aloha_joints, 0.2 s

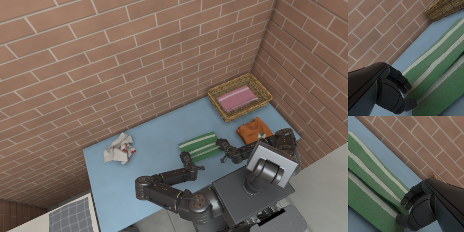R joints 35 48 -90 126 -19 -79 94, 394 -126 41, 28 0 -96, 96 -1 28, 18, tips 12 24 104, 18 55 105, 3 54 105, -11 56 103, -23 57 92. L joints 63 43 -118 122 -13 -72 107, 417 104 41, 28 -5 -96, -94 17 -28, 18, tips 13 -24 105, 17 -54 105, 4 -55 105, -11 -55 102, -23 -56 92. Torso joints 779. Base. Camera -3 291 1328, 50 -16 -85, -42 -90 -7
[1.096, 0.747, -2.060, 2.137, -0.227, -1.264, 1.866, 0.22, 0.013, -0.024, 0.105, 0.017, -0.054, 0.105, 0.004, -0.055, 0.105, -0.011, -0.055, 0.102, -0.023, -0.056, 0.092, 0.607, 0.833, -1.570, 2.200, -0.329, -1.381, 1.642, 0.23, 0.012, 0.024, 0.104, 0.018, 0.055, 0.105, 0.003, 0.054, 0.105, -0.011, 0.056, 0.103, -0.023, 0.057, 0.092, 0.779, 0.000, 0.000, 0.000]

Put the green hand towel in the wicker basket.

[1.099, 0.758, -2.076, 2.194, -0.193, -1.277, 1.836, 0.22, 0.013, -0.024, 0.105, 0.017, -0.054, 0.105, 0.004, -0.055, 0.106, -0.011, -0.055, 0.102, -0.023, -0.056, 0.092, 0.533, 0.842, -1.512, 2.253, -0.305, -1.402, 1.583, 0.23, 0.012, 0.024, 0.104, 0.018, 0.055, 0.105, 0.003, 0.054, 0.105, -0.011, 0.055, 0.103, -0.024, 0.057, 0.092, 0.779, 0.000, 0.000, 0.000]
